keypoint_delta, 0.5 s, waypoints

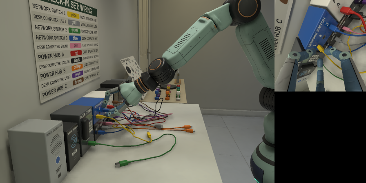R -114 255 814, -79 60 14, 59 80 -10, 27, tips 0 -22 147, 19 11 146, -19 11 146. Base. Camera 381, 0 22 98, 100 1 0

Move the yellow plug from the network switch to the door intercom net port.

R477528504491480502490492501t500500500i500500500m500500500 B500500500
